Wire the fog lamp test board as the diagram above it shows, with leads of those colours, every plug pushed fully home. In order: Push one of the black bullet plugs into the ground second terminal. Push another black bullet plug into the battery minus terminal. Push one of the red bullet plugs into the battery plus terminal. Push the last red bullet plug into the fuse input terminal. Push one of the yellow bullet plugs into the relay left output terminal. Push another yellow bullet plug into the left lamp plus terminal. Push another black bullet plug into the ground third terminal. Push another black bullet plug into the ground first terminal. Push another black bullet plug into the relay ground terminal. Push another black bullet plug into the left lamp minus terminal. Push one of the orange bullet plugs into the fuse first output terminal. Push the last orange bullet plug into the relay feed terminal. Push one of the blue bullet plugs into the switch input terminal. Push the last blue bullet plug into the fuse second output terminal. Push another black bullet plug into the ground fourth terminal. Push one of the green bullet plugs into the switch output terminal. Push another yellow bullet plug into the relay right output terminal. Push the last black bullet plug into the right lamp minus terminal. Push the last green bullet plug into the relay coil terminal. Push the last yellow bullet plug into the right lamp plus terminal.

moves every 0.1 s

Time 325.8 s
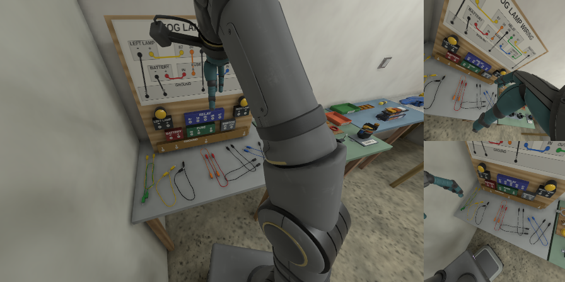C542 R504535326500600500514500599080t513490603i518589604m503590605e532552265 E508541

R501500501
E490503
E466510
E437519
E417525
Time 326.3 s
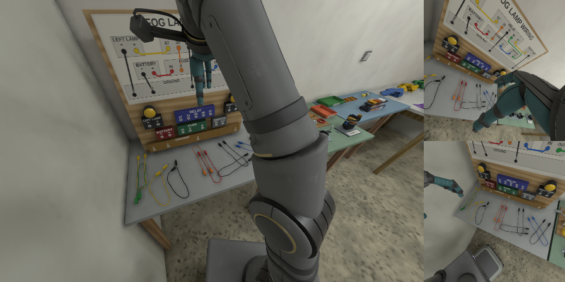C544 R493535327500600500503500600080t513490603i518589604m503590605e528551268 E502543

E419525
E443518
hold
hold
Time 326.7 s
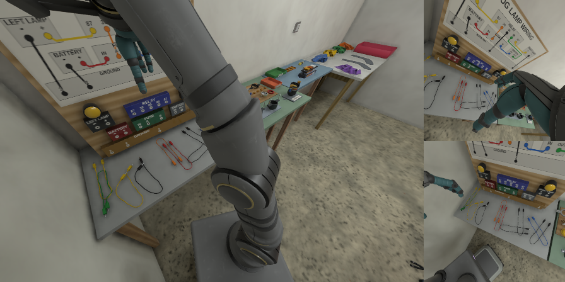C549 R465533321500600500476500597080t513490603i518589604m503590605e515549275 E486548

hold
hold
hold
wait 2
B502502507
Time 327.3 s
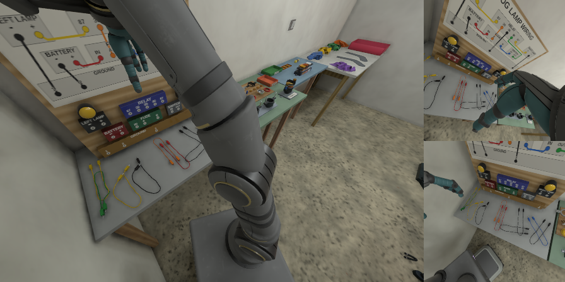C549 R464532321500600500475500597080t513490603i518589604m503590605e514549275 E485548

B505505522
B509510539
R500500501 B513514553
B516517563
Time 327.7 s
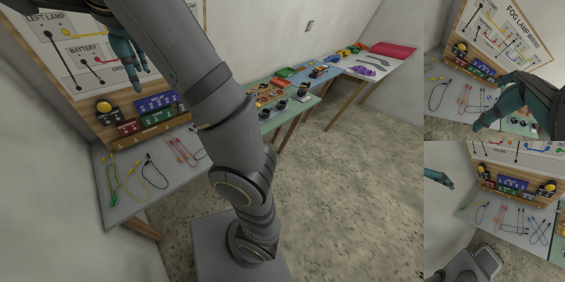C549 R464532321500600500475500597080t513490603i518589604m503590605e514549275 E485548

B517519570
B517520573
B516519571
B515517565
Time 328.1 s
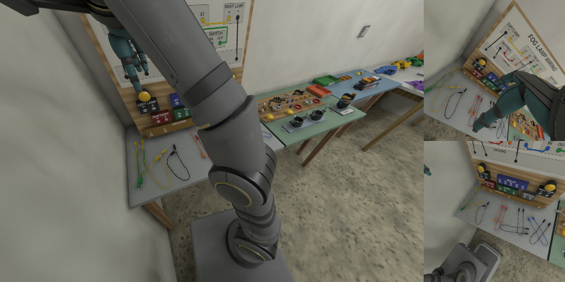C549 R464532321500600500475500597080t513490603i518589604m503590605e514549275 E485548

B513514554
B509510540
B505505523
hold
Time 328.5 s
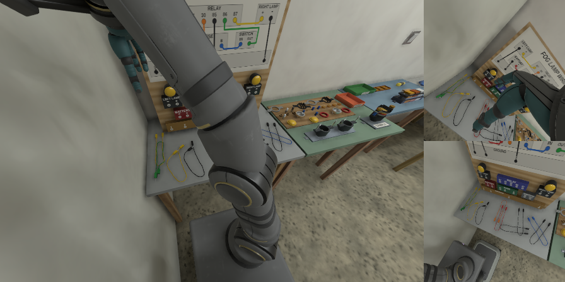C549 R464533321500600500475500597080t513490603i518589604m503590605e515549275 E485548

hold
hold
hold
hold
Ri499500500m500496500
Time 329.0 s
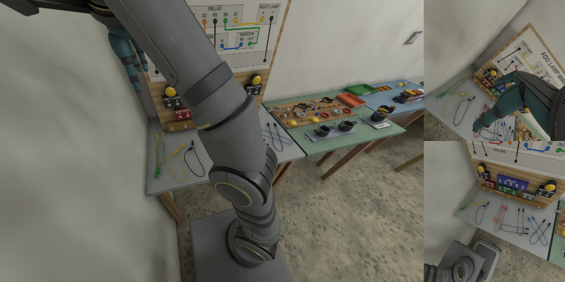C549 R464532321500600500475500597080t513490603i518589604m503590605e514549275 E485548

Ri498500500m500476497
Ri496500500m501455480
Ri496500500m501456466
Rm501474463
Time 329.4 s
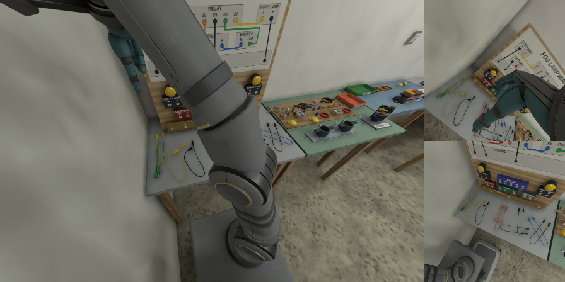C549 R464532321500600500475500597065t513490603i514589604m504546587e514549275 E485548

Rm500491477
Rm501498491
Rm501499496
R501500501t500502501i500498501
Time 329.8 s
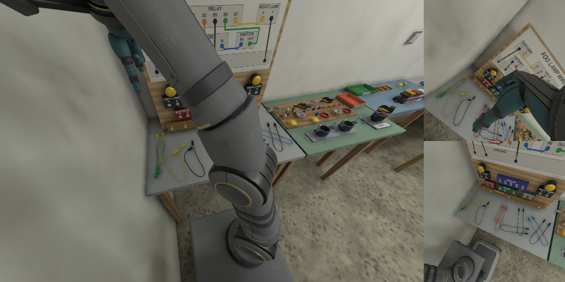C549 R464532321500600500475500597060t513489603i513588604m505537564e514549275 E485548

R501504501500499500500t500507501i500492501m500500499
R501511501500498499500t500512501i500488501
R501521502500497499500t500512501i500488500
R501532504500495498500i500490500
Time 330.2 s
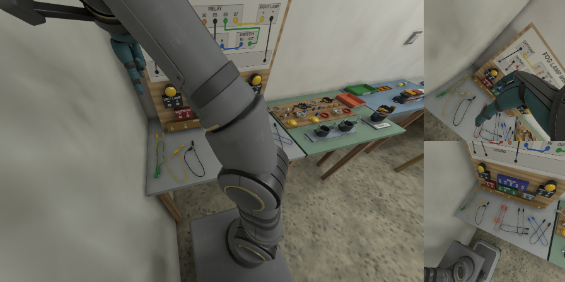C549 R464534321501600500473500596047t513497604i513577606m505537563e519548272 E485548

R503543510501491497500t500505499i500496500
R504552517502486495500t500503498i500496500
R506558525502482494500t500500499
R507560532503479493500t500512500i501484498m500500498
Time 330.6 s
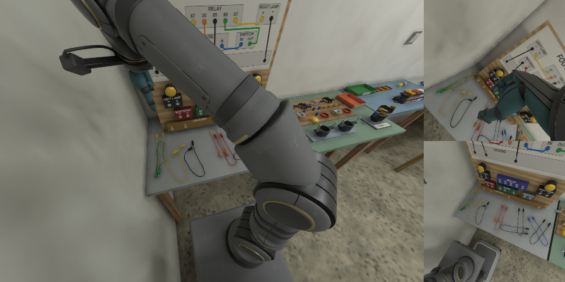C549 R465550325505600502461500592035t513506605i513569606m505537563e531546266 E485548

R508561536504478493500t500502500i499500500m500500499
R508561538505477493500t500509499i500495499
R508561538505477493500t500499500i500507501m500500501
R509561538506477493500i500505500
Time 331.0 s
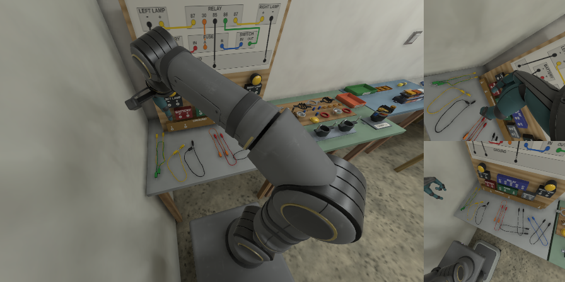C549 R467569337512599509440500580025t513513604i513564605m505537562e536546264 E485548

R509561538506477494500
R509561538507476494500
R509560539507476495500
R509560539508476495500
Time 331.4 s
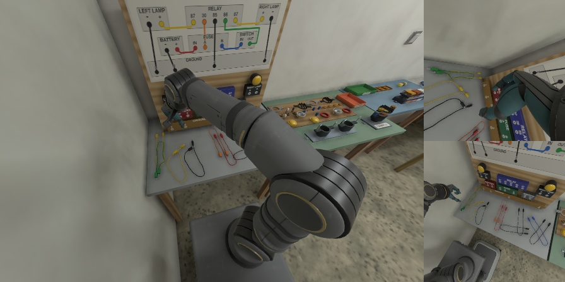C549 R470586347515597518423500564030t513510605i513569605m505537562e535546266 E485548

R509560538508477495500
R509560538508477496500
R510561538509477496500
R511560539509477497500
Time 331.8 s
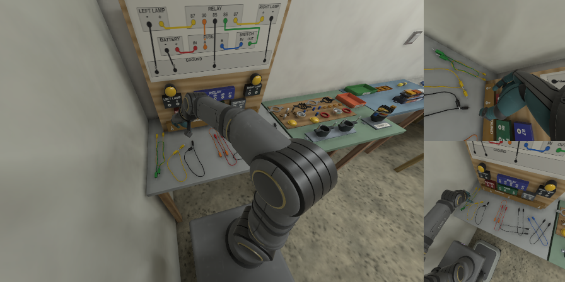C549 R472606359514595529409500542030t513510605i513569605m505537562e529546272 E485548

R511560539510477497500
R511560539510476498500
R511560539510476499500e472520548
R510560539510476500500
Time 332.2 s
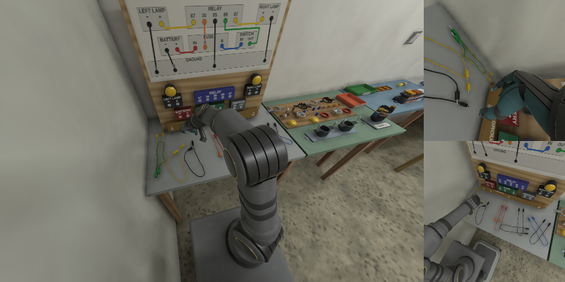C549 R475625372508591541402501518030t513510605i513569605m505537562e519550285 E485548

R509559537510477501500
R507558534510478501500
R505553526509481501500
R501547518507484501500
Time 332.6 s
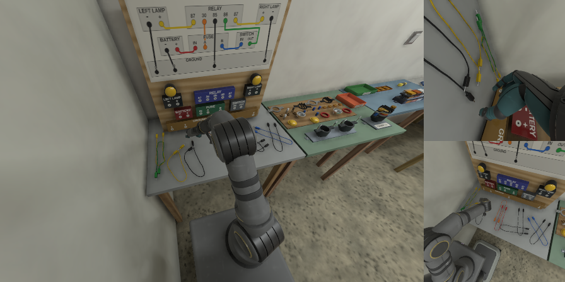C549 R478646384496586551400500491030t513510605i513569605m505537562e514560301 E485548

R498537510505488501500
R497527505504491501500
R498516502
hold
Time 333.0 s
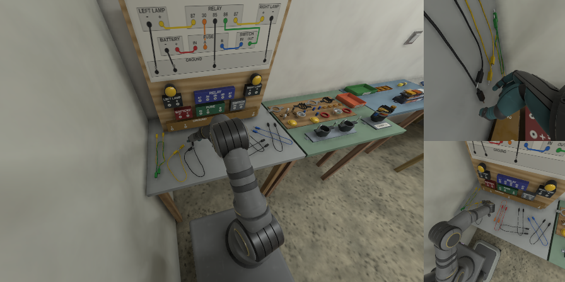C549 R477656387489583554402500480030t513510605i513569605m505537562e513567309 E485548

hold
hold
hold
R498502501500499500500t500505500i500495500
R495504503
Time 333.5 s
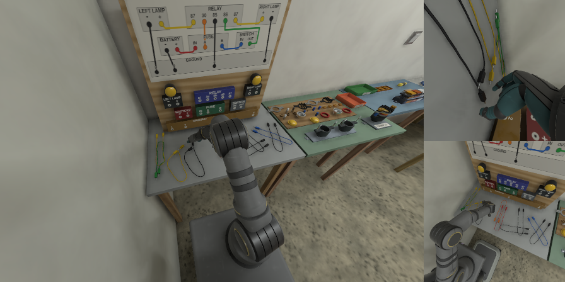C549 R476657387488583555402500478027t513512605i513567605m505537562e513567309 E485548

R492508504500498500500t500505500i500495500
R491511505t500505500i500495500
R493513503t500505500i500495500
R496514502t500505500i500495500
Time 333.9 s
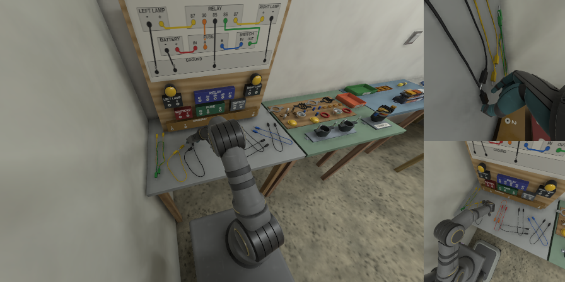C549 R474661388487583554403500477018t513518605i513561605m505537562e512570311 E485548

R499512501t500505500i500495500
R500510501t500505500i500495500
Rt500505500i500495500
Rt500505500i500495500
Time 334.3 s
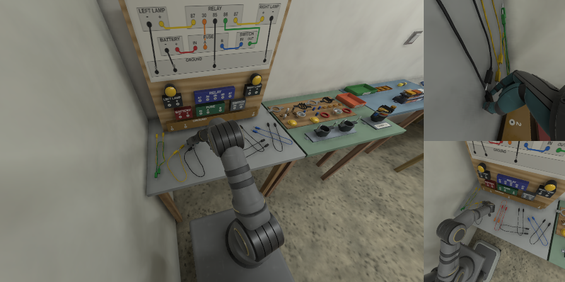C549 R473663389487583554403500477010t513523605i513555605m505537562e512572313 E485548

Rt500506500i500495500
R500501500t500507499i500495500
Rt500507499i500494500
Rt501506500i501494500
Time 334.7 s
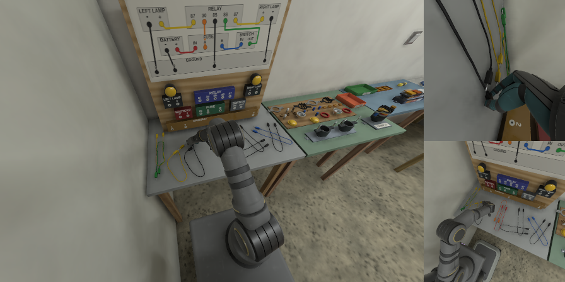C549 R473663389487583554403500477002t512529605i513551606m505537562e512572313 E485548

Rt501502499i501496499
Rt501506498i501492497m500500499
Rt501511496i502488495m500500497
Rt501512496i502487495
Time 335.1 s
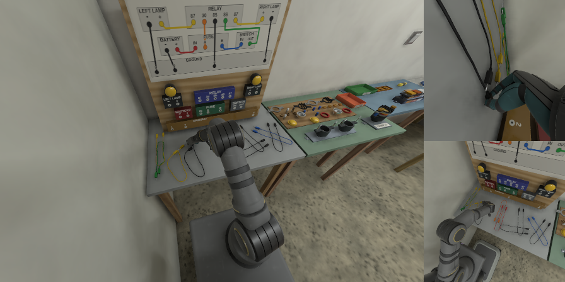C549 R473663389487583554403500477001t512530604i513550605m505537561e512572313 E485548

Rt501513495i502487495m500500497
Rm500500497
R501498500t501512496
R501492500m500500497e497497496
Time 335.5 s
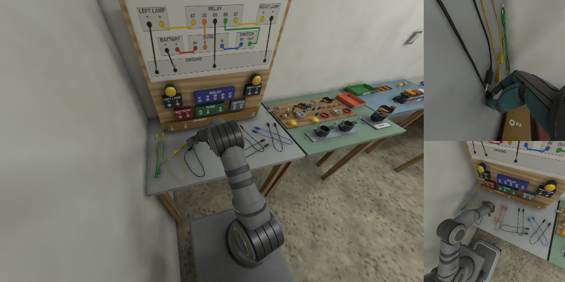C549 R473663389487583554403500477000t512530604i513550605m505537557e512572313 E485548

R501482500
R500471500500499500500t501509497i501491497m500500498
R495464506t501505498i501494498m500500498
R486464515498498500500
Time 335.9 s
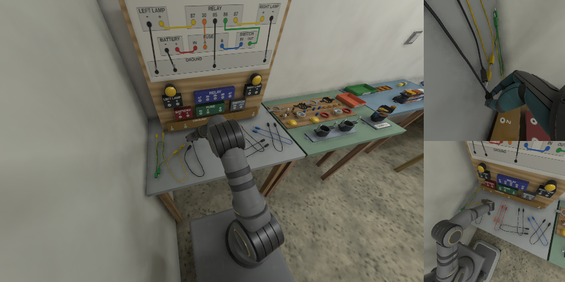C549 R472655389487583554403500476001t512529604i513550605m505537555e511569310 E485548

R479474527497498499500
R477491536497498499500t501507499m500500501
R480505538t501507498
R485512535t501509498i501492498
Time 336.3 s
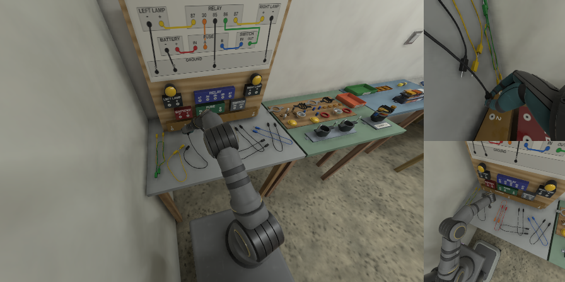C549 R466652400487585551403500474001t513529604i513550605m505537555e509575314 E485548

R490512529t501510497i501491497m500500499
R494510522t501511497i502489497m500500498
R497507515t501511496i502488496
Rt501512496i502487495
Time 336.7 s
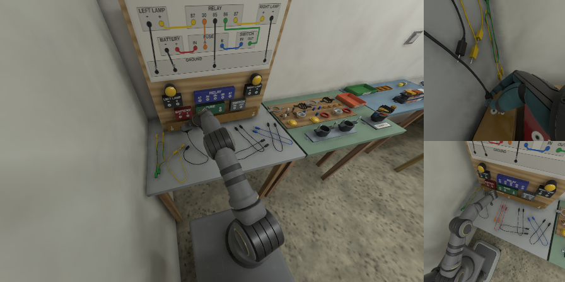C549 R463655407487585551403500474001t513530604i513550606m506537554e508585320 E485548

Rt501509497i501491497m500501499
Rt501506498i501494498
Rm500500501
hold
Rm500499502
R500499502
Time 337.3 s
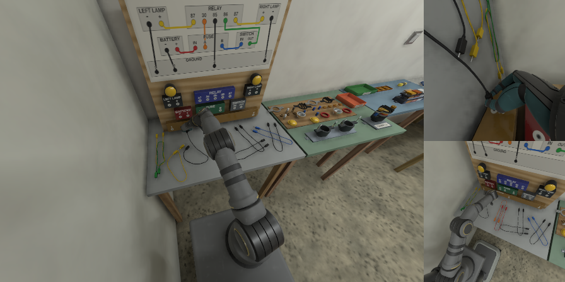C549 R463655407486585552403500474001t513529604i513550606m506537554e508586320 E485548

R500498504
R500498506
R499498507
R499499507
